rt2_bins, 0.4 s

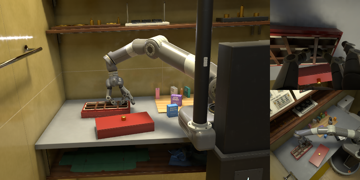R 580 439 56, -21 -8 -97, -8 -99 10, 4, tips 0 -15 175, 30 95 176, 0 13 178, -30 98 176. Camera -865 492 606, 95 -11 -31, -13 -99 -4

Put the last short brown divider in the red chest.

0 128 128 128 128 128 128 238 128 111 135 128 128 128 128 153 140 128 128 128
